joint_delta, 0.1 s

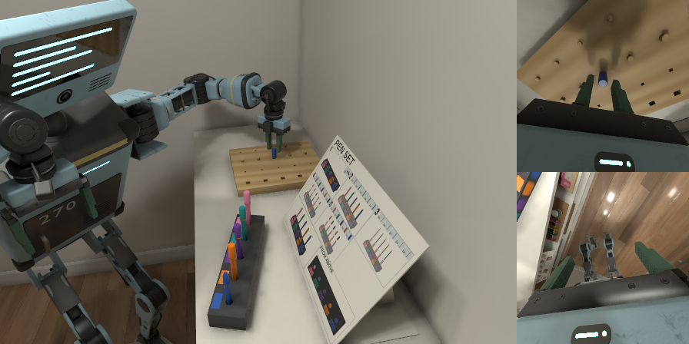R joints 150 35 -80 121 -56 99 -89, 347 -115 1064, 0 0 -100, 0 -100 0, 110. L joints 127 111 -90 104 -90 95 -95, 288 637 875, 0 0 -100, 100 2 0, 32. Torso joints 334. Base. Camera 952 -259 1489, -54 65 -54, 79 62 -4

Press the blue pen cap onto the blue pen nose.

L488502477501496465500500
